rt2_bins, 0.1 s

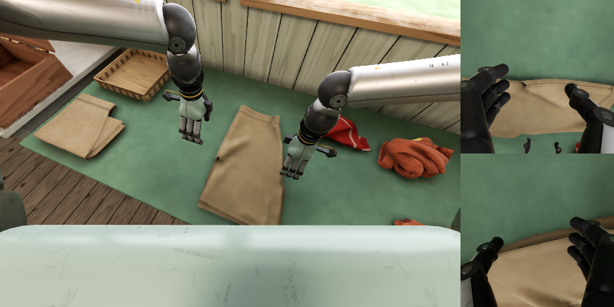R 413 -221 50, -1 1 -100, -94 34 1, 93, tips 0 -59 146, 23 53 147, 0 53 147, -23 52 147. L 493 101 140, 0 0 -100, 93 -37 0, 79, tips 0 49 145, 23 -47 147, 0 -47 146, -23 -47 147. Base. Head 0 60. Camera 122 -1 619, 49 0 -87, 0 -100 0

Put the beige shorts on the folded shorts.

0 127 129 129 128 128 128 84 128 130 128 128 128 128 128 126 128 128 126 128 127 121 123 128 128 129 94 128 128 128 128 128 128 128 128 128 128 128 128 128 128 128 128 128
